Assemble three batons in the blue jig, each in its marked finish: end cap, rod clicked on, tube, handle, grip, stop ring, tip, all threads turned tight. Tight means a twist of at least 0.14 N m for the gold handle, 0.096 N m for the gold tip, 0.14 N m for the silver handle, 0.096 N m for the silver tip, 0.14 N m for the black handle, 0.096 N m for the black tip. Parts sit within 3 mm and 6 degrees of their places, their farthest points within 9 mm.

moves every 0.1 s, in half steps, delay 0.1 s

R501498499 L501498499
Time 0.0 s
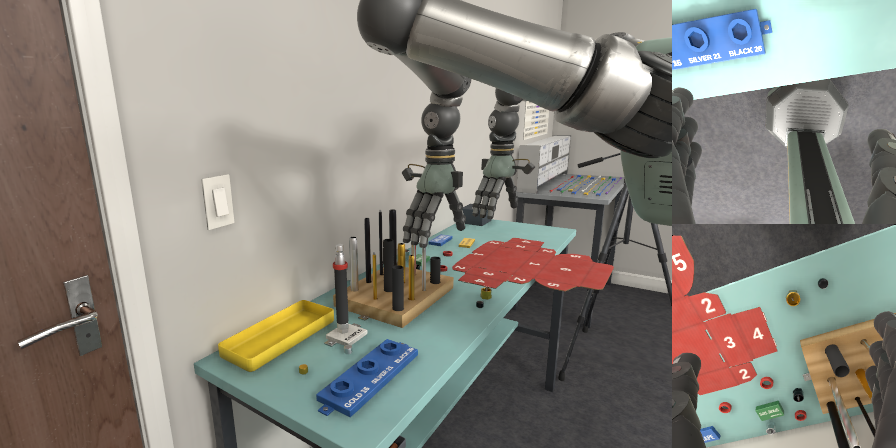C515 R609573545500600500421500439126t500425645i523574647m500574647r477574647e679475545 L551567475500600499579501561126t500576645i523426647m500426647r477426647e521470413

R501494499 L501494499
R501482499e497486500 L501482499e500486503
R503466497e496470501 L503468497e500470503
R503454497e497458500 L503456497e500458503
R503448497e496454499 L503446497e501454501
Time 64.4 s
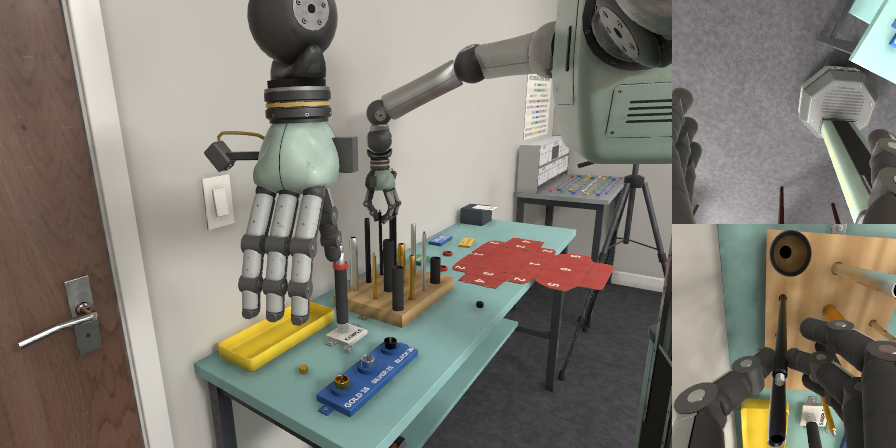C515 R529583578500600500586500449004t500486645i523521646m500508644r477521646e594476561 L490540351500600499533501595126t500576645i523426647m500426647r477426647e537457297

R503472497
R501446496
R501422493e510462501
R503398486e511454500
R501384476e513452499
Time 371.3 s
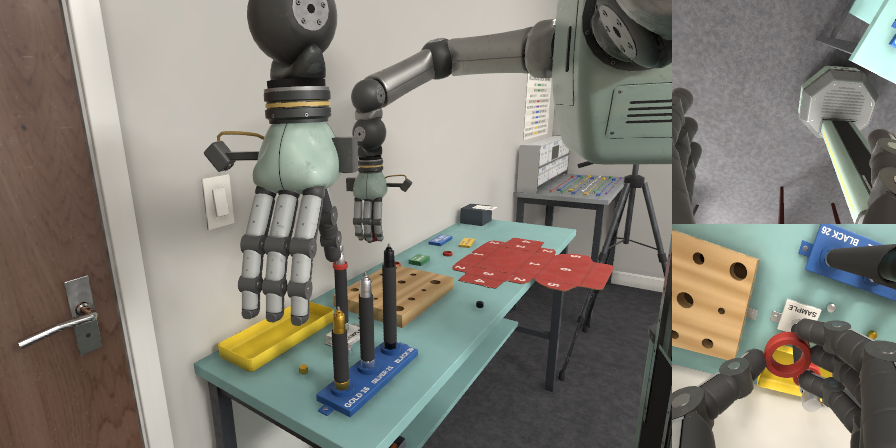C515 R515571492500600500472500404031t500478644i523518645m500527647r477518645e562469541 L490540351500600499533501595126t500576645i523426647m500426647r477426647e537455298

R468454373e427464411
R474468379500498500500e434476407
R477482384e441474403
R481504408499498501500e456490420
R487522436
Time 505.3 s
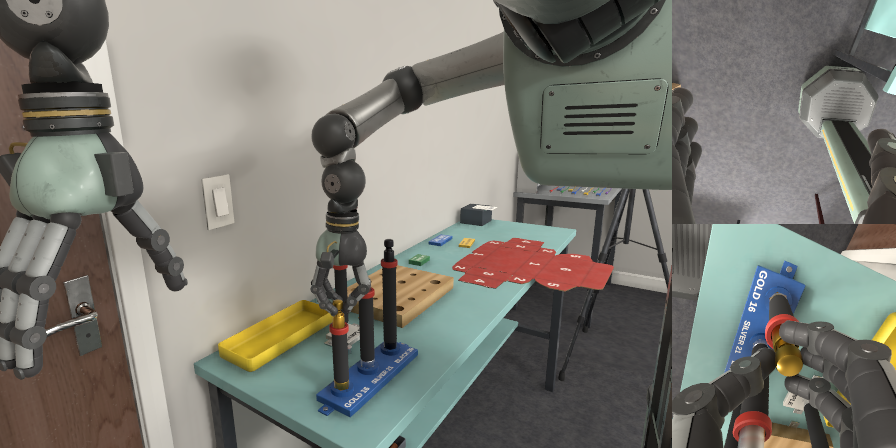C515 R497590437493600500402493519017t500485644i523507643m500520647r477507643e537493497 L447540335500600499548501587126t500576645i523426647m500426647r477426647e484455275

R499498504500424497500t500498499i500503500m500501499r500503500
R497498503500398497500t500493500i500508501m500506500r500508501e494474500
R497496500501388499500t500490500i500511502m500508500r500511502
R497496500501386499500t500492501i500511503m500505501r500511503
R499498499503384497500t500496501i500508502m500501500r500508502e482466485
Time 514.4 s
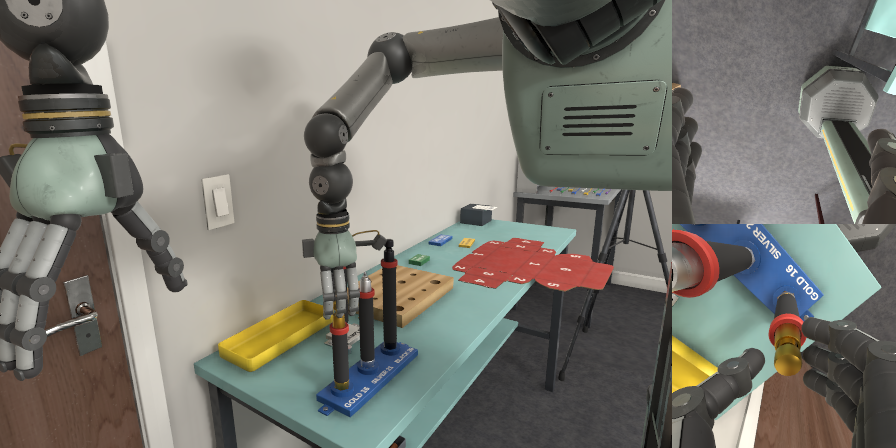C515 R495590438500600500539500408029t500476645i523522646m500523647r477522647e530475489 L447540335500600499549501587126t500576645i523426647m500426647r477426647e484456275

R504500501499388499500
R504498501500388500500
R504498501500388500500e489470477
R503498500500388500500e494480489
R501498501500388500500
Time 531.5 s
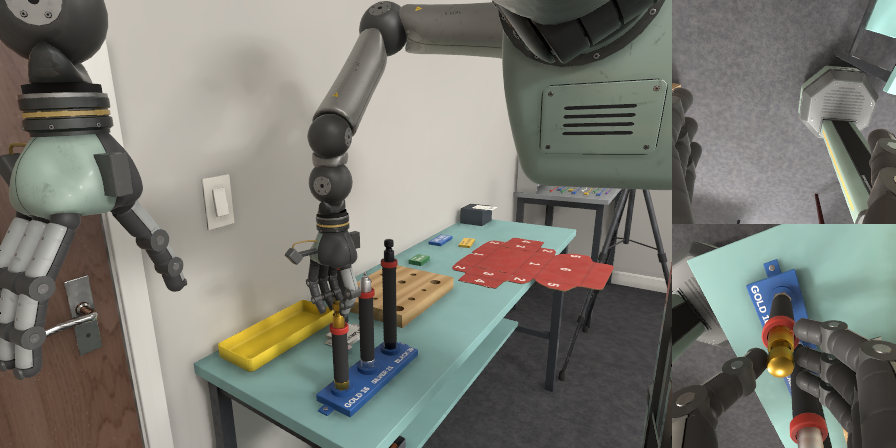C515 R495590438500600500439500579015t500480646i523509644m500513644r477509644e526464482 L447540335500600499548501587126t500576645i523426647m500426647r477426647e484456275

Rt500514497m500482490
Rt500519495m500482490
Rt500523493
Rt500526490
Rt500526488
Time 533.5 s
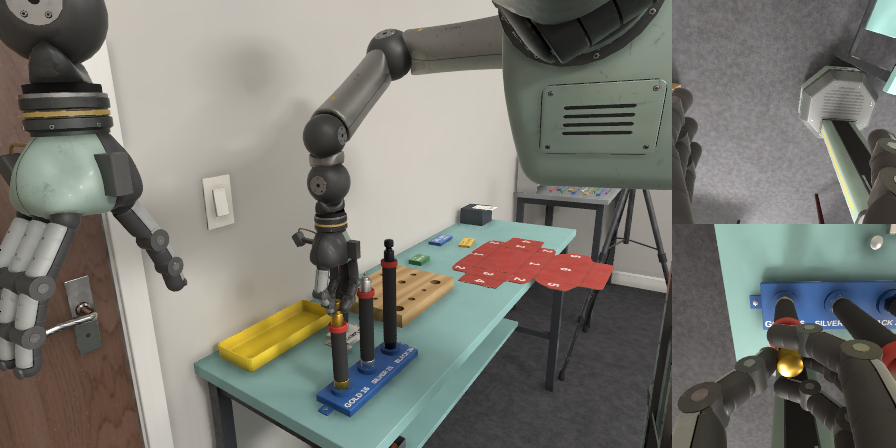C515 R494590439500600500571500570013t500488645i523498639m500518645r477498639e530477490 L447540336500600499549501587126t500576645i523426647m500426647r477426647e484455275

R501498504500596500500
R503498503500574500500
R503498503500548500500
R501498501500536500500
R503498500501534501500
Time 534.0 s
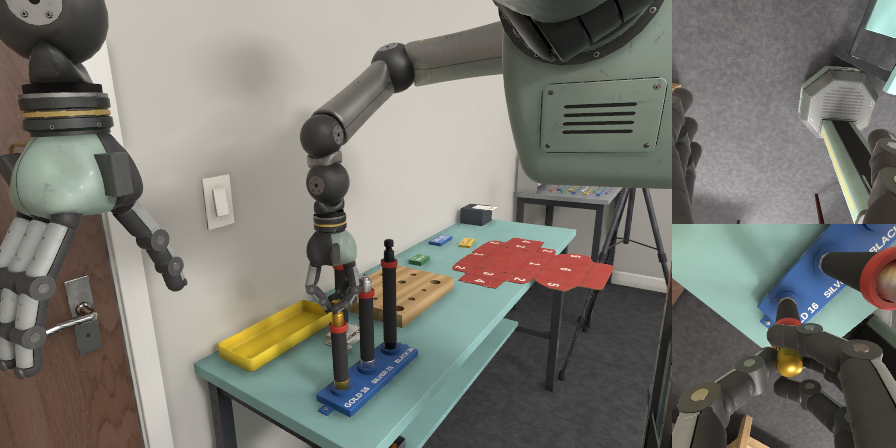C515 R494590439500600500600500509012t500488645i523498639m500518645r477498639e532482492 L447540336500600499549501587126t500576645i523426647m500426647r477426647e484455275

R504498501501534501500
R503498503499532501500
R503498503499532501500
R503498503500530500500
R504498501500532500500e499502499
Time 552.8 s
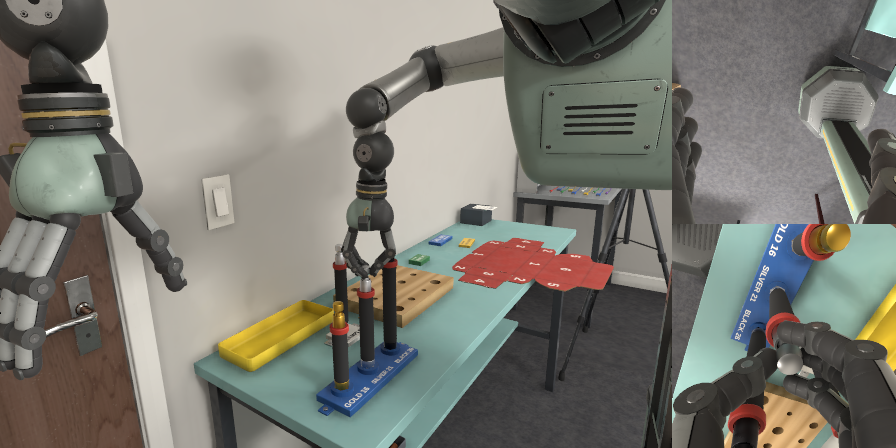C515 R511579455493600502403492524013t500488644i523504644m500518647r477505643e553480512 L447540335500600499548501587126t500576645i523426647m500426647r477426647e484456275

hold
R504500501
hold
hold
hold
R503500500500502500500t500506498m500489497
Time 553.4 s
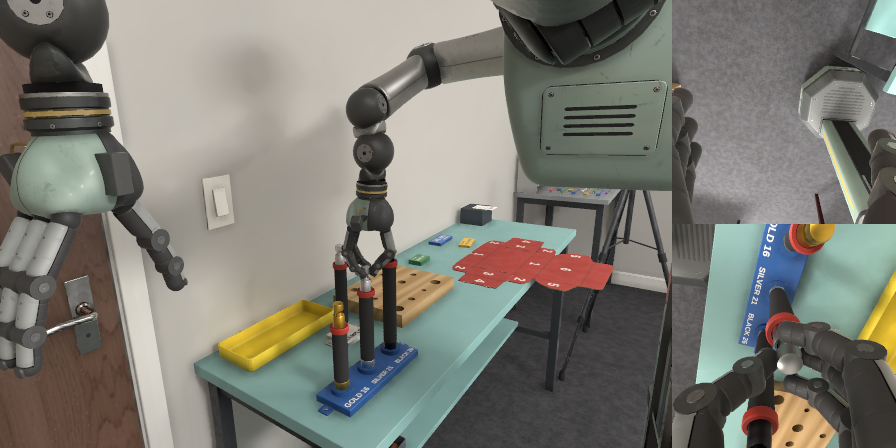C515 R511579455493600502405492529013t500488644i523504644m500518647r477505643e553480511 L447540336500600499549501587126t500576645i523426647m500426647r477426647e484456275

R503500500t500501500m500499500
Rt500499500i500501500m500501500r500501500
R503500500500496500500
R503500503500478500500t500499499i500502500m500500499r500502500
R501500504499454499500t500499499i500502500m500500499r500502500e506492503
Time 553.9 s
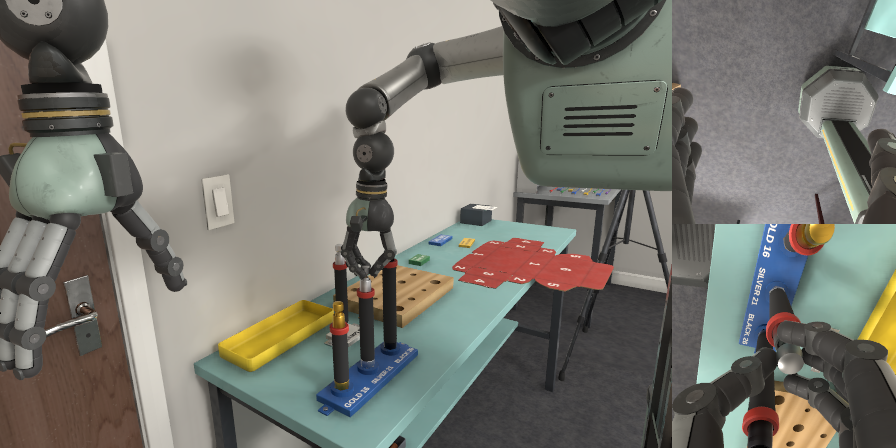C515 R511579455493600502404492527017t500486644i523505644m500521648r477506643e553480512 L447540336500600499548501587126t500576645i523426647m500426647r477426647e484456275

R500500506499424499500t500495500i500505501m500504500r500505501
R499500504500400497500t500490501i500513502m500507500r500512502
R497498503500388497500t500490500i500514502m500506499r500513502e496482499
R496498501500386497500t500494501i500511502m500502499r500510502
R499500499503386497500i500506501m500498499r500506501 L503498500
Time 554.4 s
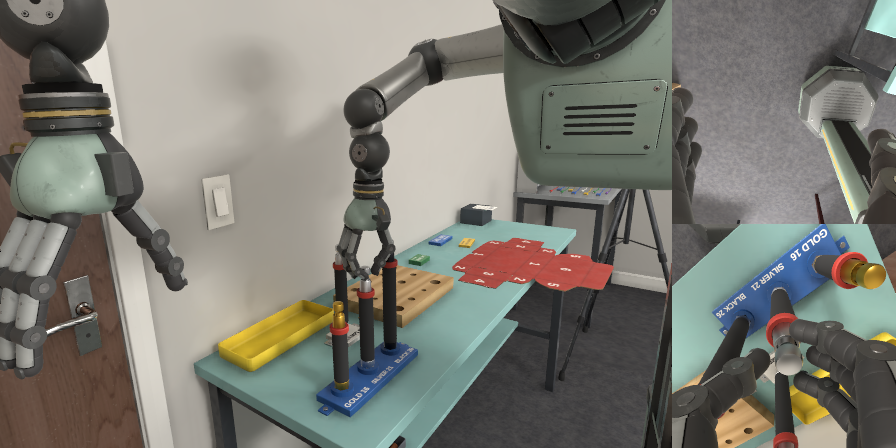C515 R510579456495600497416494446031t500477644i523518645m500526647r477518645e553476512 L447540336500600499549501587126t500576645i523426647m500426647r477426647e484455275

R500500497503388497500i500503501m500497500r500503501e476478482
R501498499504384499500m500497500
R503498500504384499500
R504498499504386499500i500501500e479480482
R504498501503386500500r500501500
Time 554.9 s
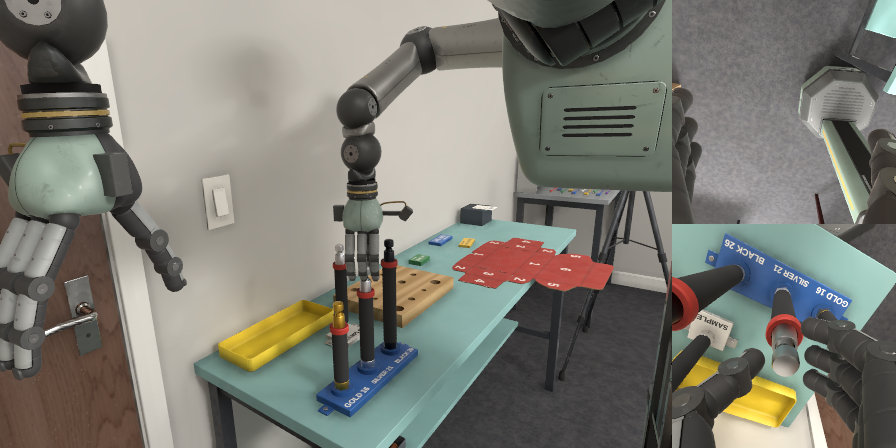C515 R510580456501600498506498400030t500476645i523522647m500523646r477522646e548470508 L447540335500600499548501587126t500576645i523426647m500426647r477426647e484456275

R504498501501384501500e487476487
R503498500501386501500
R504500501500386500500
R504500501499386499500e491478489
R501498501500388500500e493484490
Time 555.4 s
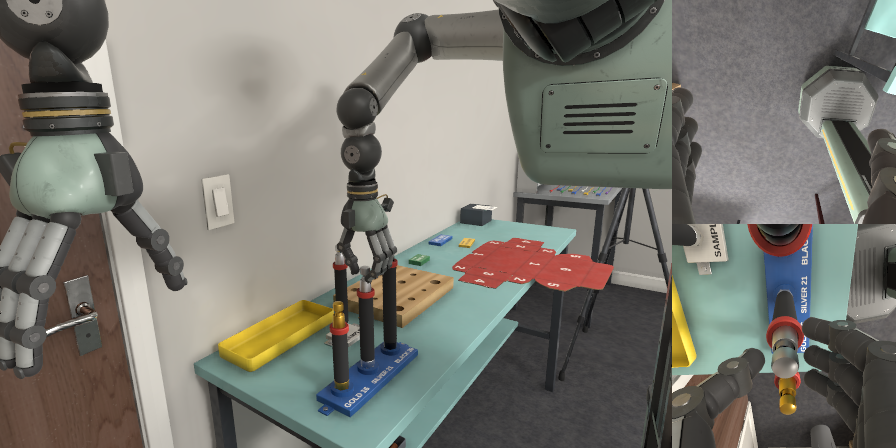C515 R510580456501600500595500469029t500476645i523522647m500523646r477523646e545464505 L447540336500600499549501587126t500576645i523426647m500426647r477426647e484456275

R501498501500386500500e499500499
R504500501499386499500
R503500503499386499500e503506506
R503498503500386500500
R504500501500386500500
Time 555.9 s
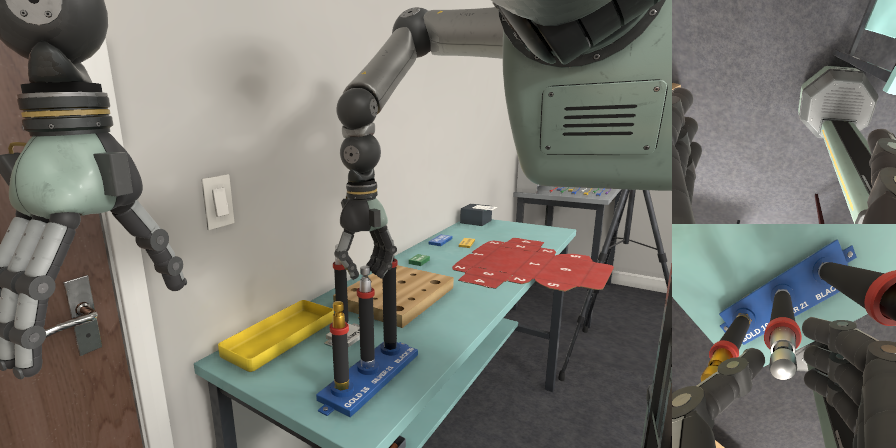C515 R510580456501600500573499569029t500476645i523522647m500523646r477523646e545463505 L447540336500600499548501587126t500576645i523426647m500426647r477426647e484456275

R503498500500386500500e500504500
R503498500499388499500
R503498500499388499500e500502500
R501498501499390501500e501506501
R504500501499412501500
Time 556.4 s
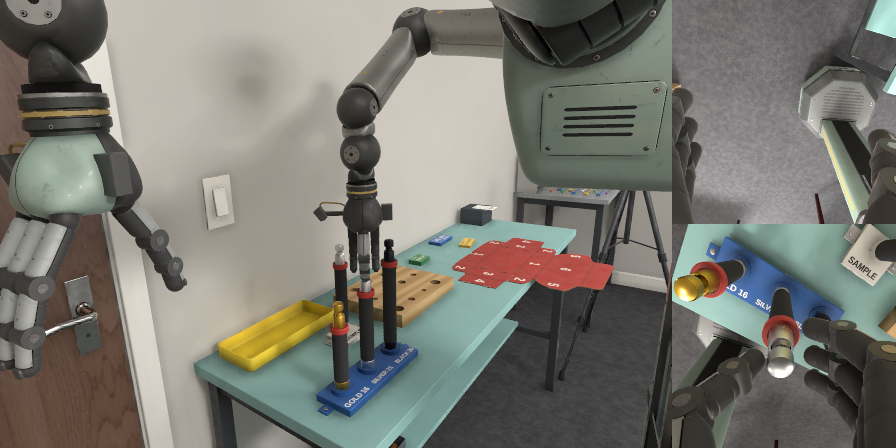C515 R510580456500600500485500599029t500476645i523522647m500523646r477523646e545464505 L447540335500600499548501587126t500576645i523426647m500426647r477426647e484456275

R504500501500440500500
R503498500500468500500
hold
hold
hold
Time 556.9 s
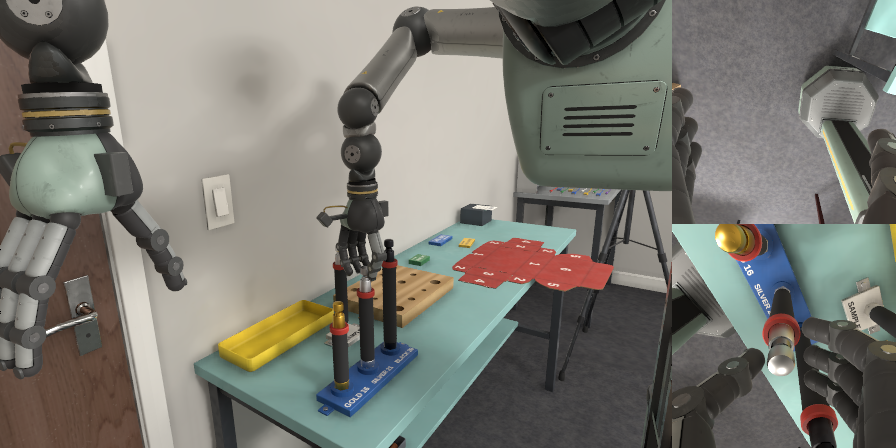C515 R510580456500600500449500586029t500476645i523522647m500523646r477523646e545463504 L447540335500600499549501587126t500576645i523426647m500426647r477426647e484456275

R503500500500502500500t500502500i500498500m500499500r500499500
R506500497t500506500i500495500m500495500r500495500
Rt500509500i500492500m500492500r500492500
Rt500505500i500495500m500490500r500490500
Rt500505500i500495500m500495500r500495500
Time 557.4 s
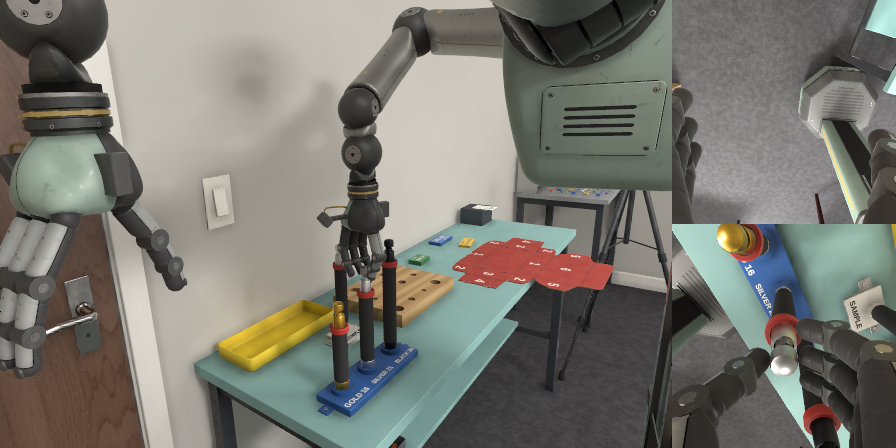C515 R510580455500600500449500586017t500482645i523516647m500517647r477516647e545463504 L447540336500600499549501587126t500576645i523426647m500426647r477426647e484456275

R503498500500502500500t500501500i500498500m500499500
R503500500500520500500t500508497i500497499m500498499r500499499
R501500501500546500500t500513494i500495498m500494497r500496498
R501500501500578500500t500517492i500493497m500490496r500494497
R501498501501604501500t500514494m500489496
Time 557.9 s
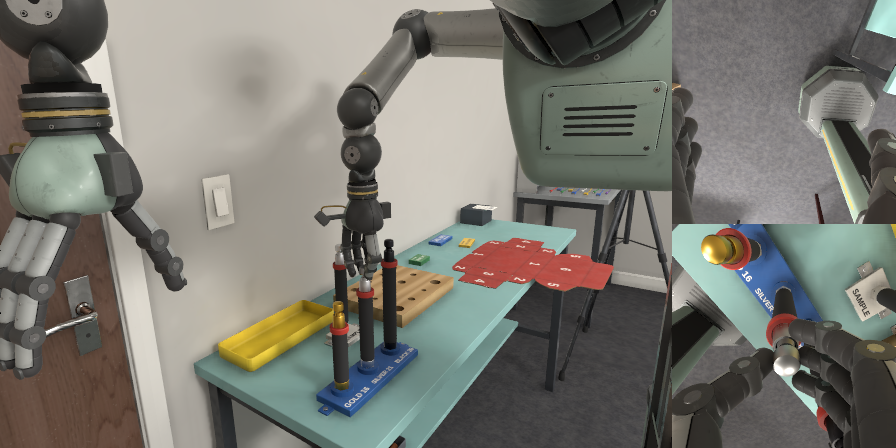C515 R510580455500600500491500600014t500487643i523509644m500519647r477509644e545465505 L447540336500600499548501587126t500576645i523426647m500426647r477426647e484456275

R501498501501614501500i500496499m500486496r500496499
R503498500500616503500m500485495
R501498501500616503500m500484495e504520504
R501498501500614500500i500499500r500499500
R501498501500616500500
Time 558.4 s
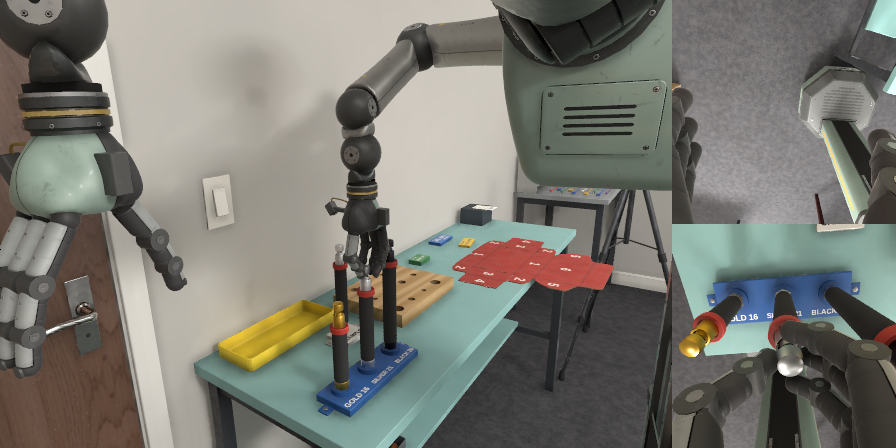C515 R509580456500600500578499563013t500488643i523507644m500519647r477507644e547471507 L447540336500600499549501587126t500576645i523426647m500426647r477426647e484456275

R501498501500616503500
R503498503500616503500e509516506
R504498504500616500500
R503498503500616500500
R503498503501618501500i500499500m500483494r500499500
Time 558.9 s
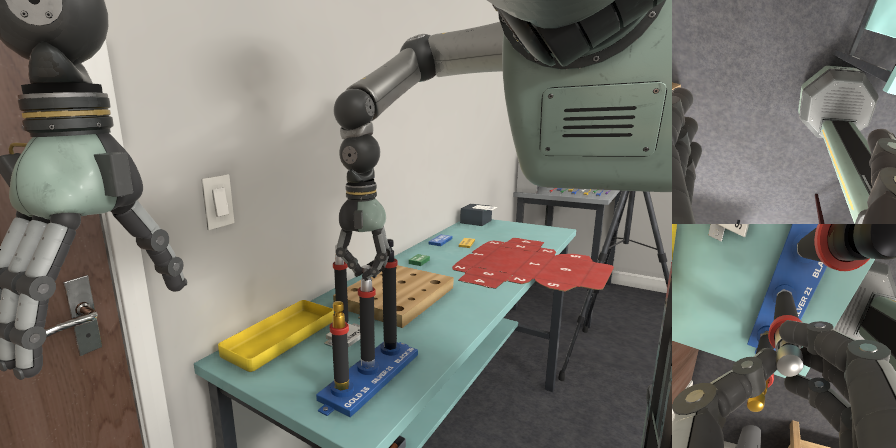C515 R509580456501600500591499458013t500488643i523506644m500519647r477506644e549477509 L447540336500600499548501587126t500576645i523426647m500426647r477426647e484456275

R503498503501616501500e501506501
R504498501501616501500e497492500
R504498501501616501500e500496500 Le497500503
R507498501501616501500
R507498501501616501500e500494500 Le496496504
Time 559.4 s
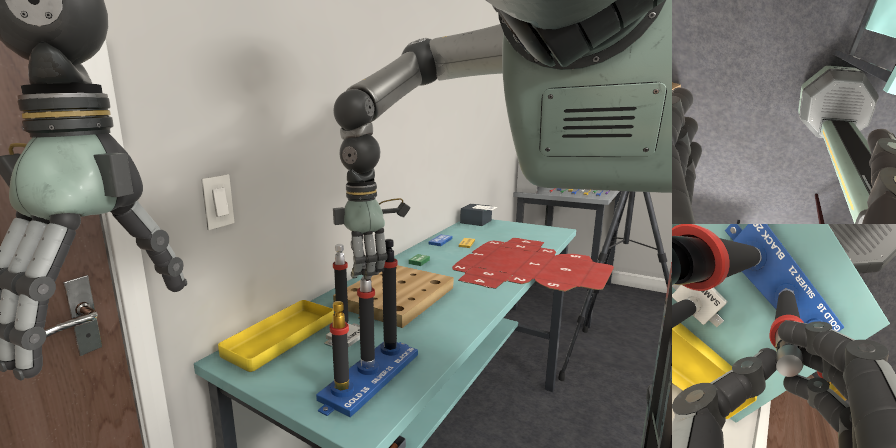C515 R510580456501600500494500400013t500488644i523505644m500519647r477505644e550478510 L447540335500600499548501587126t500576645i523426647m500426647r477426647e484456275

R506498500500616503500
R503498500501618501500e501506501
R506498500500616500500e496498499
R504498499501616501500e493492496
R504498499501616501500
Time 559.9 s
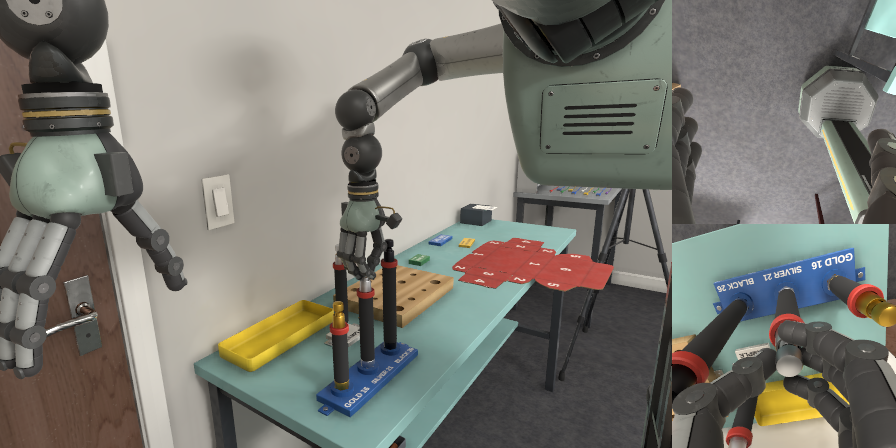C515 R510580456500600500413500451013t500487644i523505644m500519647r477505644e550477510 L447540336500600499549501587126t500576645i523426647m500426647r477426647e484456275

R504498499500616500500e500510500
R503498500500612500500
R503500500501590501500
R503500500501562501500
R503498500500534500500
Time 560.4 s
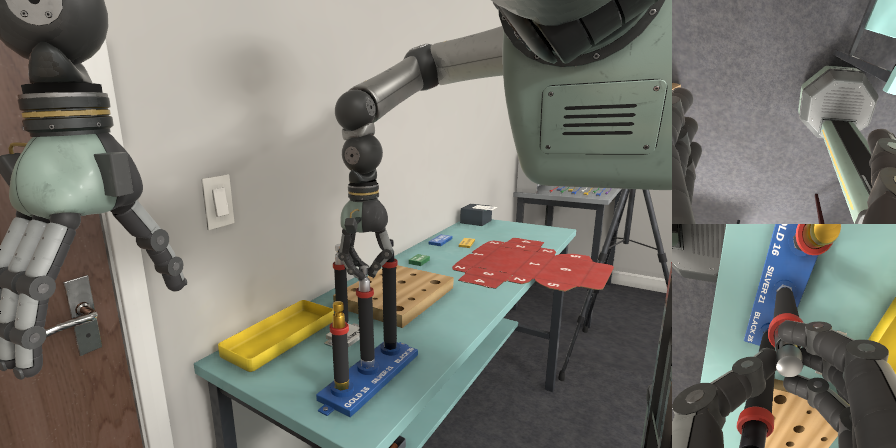C515 R510580456500600501407500536013t500488644i523505644m500519647r477505644e551481510 L447540336500600499548501587126t500576645i523426647m500426647r477426647e484456275

Rt500511496m500482494
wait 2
Rt500506498m500491497
Rt500500499m500501500
Ri500501500r500501500
R504500501500496500500t500499499
R503500503500478500500i500502500m500501500r500502500
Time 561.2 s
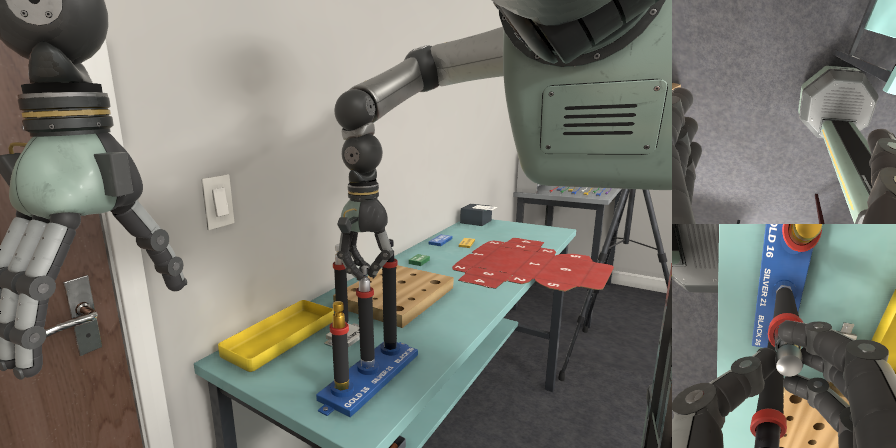C515 R510580456500600500408500540017t500486644i523506644m500520647r477506644e551481510 L447540336500600499548501587126t500576645i523426647m500426647r477426647e484456275

R503498503500456500500t500499500i500502500r500502500
R501498504500426500500t500495500i500506500m500505499r500506500e494484497
R500498503499400499500t500490501i500513502m500506499r500512502 Le499492504
R497496503499390499500t500490501i500513502m500504499r500513502
R497496500499388501500t500494501i500510502m500501500r500510502
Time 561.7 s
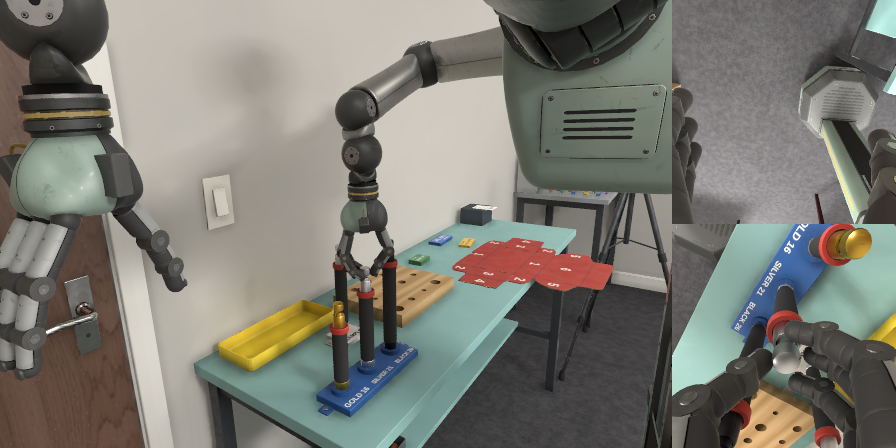C515 R510580456500600500402500478027t500480644i523514645m500525647r477514645e550477510 L447539336500600499549501587126t500576645i523426647m500426647r477426647e484456275

R500500500500386500500m500499500
R500498500499386499500i500503501m500498500r500503501e490476493
R501498499499388499500m500497500
R503498500500386500500m500498500
R504498501500388500500
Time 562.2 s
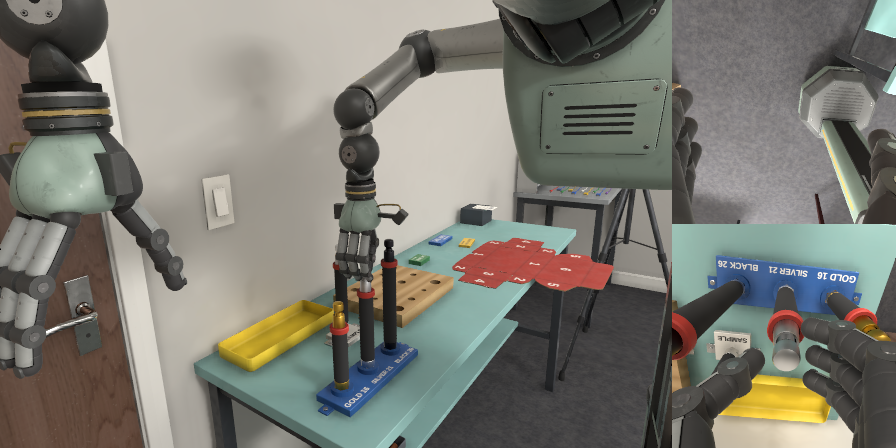C515 R509580456500600500472500404030t500476645i523522646m500523646r477522646e548472508 L447540336500600499549501587126t500576645i523426647m500426647r477426647e484456275

R503498500500386500500e491478492
R504500501500386500500
R503498500499386499500e491478492
R503498500499388499500
R503500500500386500500e489476486
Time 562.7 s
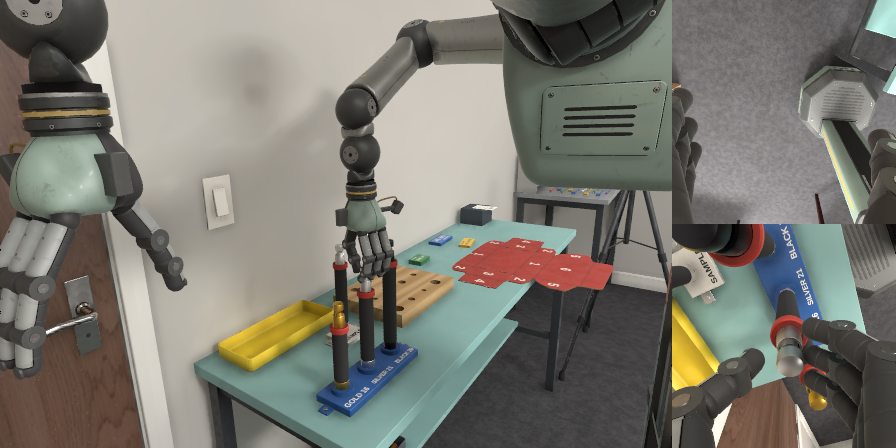C515 R509580456500600500571500429029t500476645i523522647m500523646r477522646e546467506 L447540336500600499549501587126t500576645i523426647m500426647r477426647e484455275

R504500501500386500500
R504498501500388500500
R503498500499386499500e500500503
R504498501499388499500
R503500503500388500500e500506500
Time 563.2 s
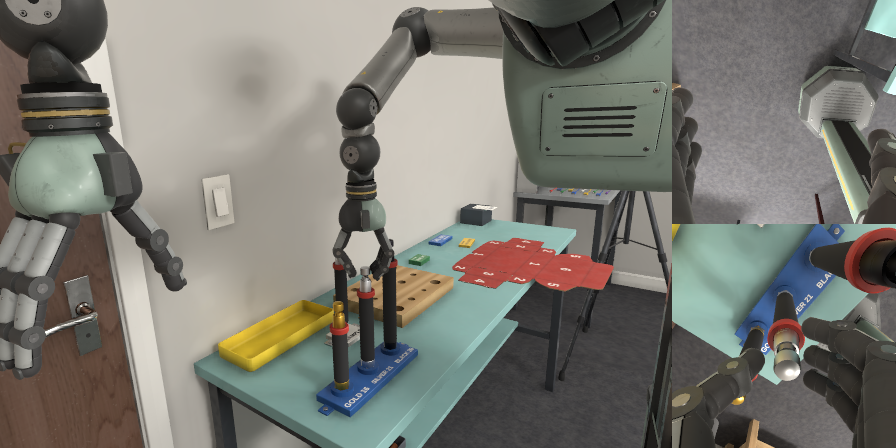C515 R509580456501600500596499528029t500476645i523522647m500523646r477522646e545463505 L447540335500600499548501587126t500576645i523426647m500426647r477426647e484455275

R501500501500388500500
R503498500500388500500
R503496500500386500500e503504506
R503498500499386499500
R503500503499392499500
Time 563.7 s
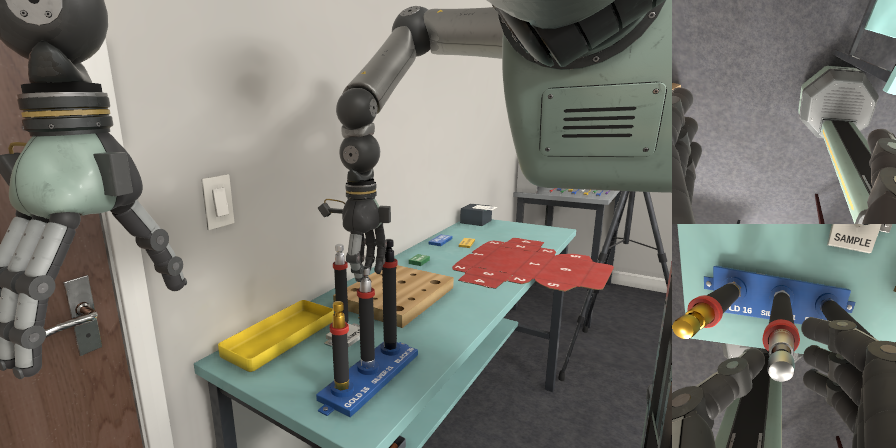C515 R509580456500600500522500598029t500476645i523522647m500523646r477522646e545463505 L447540335500600499549501587126t500576645i523426647m500426647r477426647e484456275

R503500503500412500500
R503500500500442500500
R503498500500468500500
hold
hold
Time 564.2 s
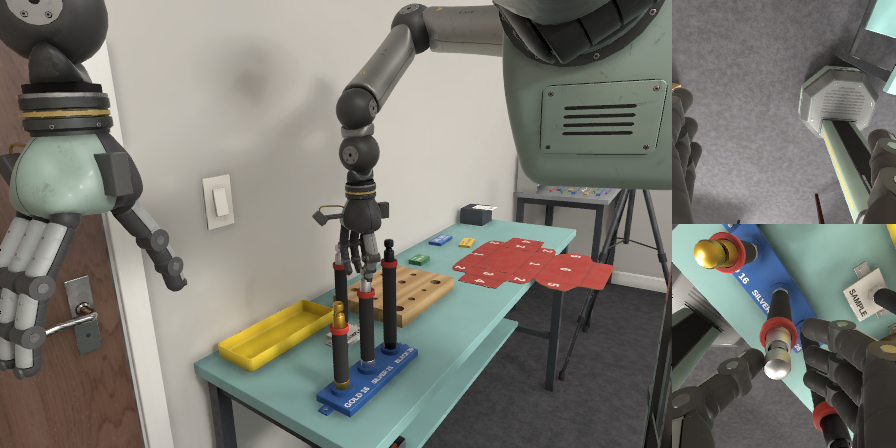C515 R509580456500600501464499593029t500476645i523522647m500523646r477522646e544461503 L447540335500600499549501587126t500576645i523426647m500426647r477426647e484456275

R507498496t500502500i500498500m500499500r500499500
R510498493499502501500t500505500i500495500m500495500r500495500
R508500494t500509500i500492500m500492500r500492500
R504500499500500500500t500505500i500495500m500490500r500494500
Rt500505500i500495500m500495500r500495500
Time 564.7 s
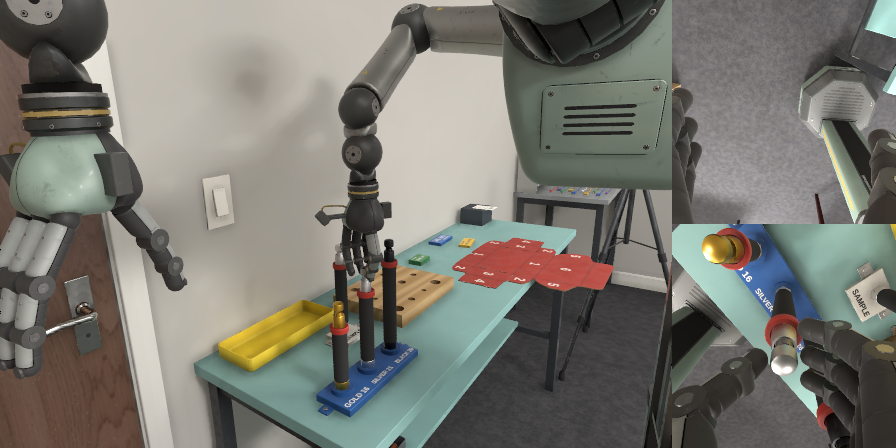C515 R510580455500600500464500593019t500481645i523517647m500518647r477517646e544461503 L447540336500600499549501587126t500576645i523426647m500426647r477426647e484456275

R503498500500502500500t500501500i500498500m500499500r500499500
R503498500500520500500t500507497i500497499m500497498r500498499
R503500500500544500500t500513495i500495498m500493497r500495498
R501500501501576501500t500517493i500493497m500490496r500493497
R501498501501602501500t500514494m500489496
